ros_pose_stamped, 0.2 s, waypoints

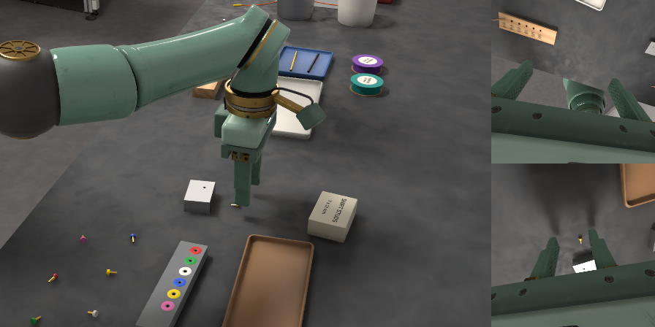R 631 -13 32, 0 -2 -100, -17 -98 2, 44. L 526 242 242, 0 0 -100, 0 -100 0, 110. Camera 679 -782 563, -6 84 -54, 100 9 3
right_pose: {position: {x: 0.6308, y: -0.0135, z: 0.0316}, orientation: {x: 0.996, y: -0.088, z: 0.000, w: 0.008}}
right_gripper: {position: 0.0437}
left_pose: {position: {x: 0.5263, y: 0.2416, z: 0.2419}, orientation: {x: 1.000, y: 0.000, z: -0.001, w: 0.000}}
left_gripper: {position: 0.1100}

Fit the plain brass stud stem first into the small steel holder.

right_pose: {position: {x: 0.6328, y: -0.0225, z: 0.0369}, orientation: {x: 0.996, y: -0.087, z: -0.001, w: 0.007}}
left_pose: {position: {x: 0.5262, y: 0.2415, z: 0.2420}, orientation: {x: 1.000, y: 0.000, z: 0.000, w: 0.000}}
